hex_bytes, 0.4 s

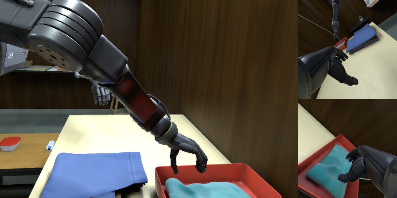R 122 342 642, 14 99 2, 98 -14 17, 51, tips 13 7 104, 18 71 105, 3 71 105, -11 72 102, -23 74 92. L -211 281 1093, 10 98 -18, -48 21 85, 66, tips 12 0 104, 17 -79 105, 3 -79 105, -11 -79 103, -23 -79 90. Base. Camera 454, 1 23 97, 100 -4 0

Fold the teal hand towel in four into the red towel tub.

8058007868008008005BA8008008008008008008008008008008008008008008008008008008008008002F9800800800800800800800800800800800800800800800800800800
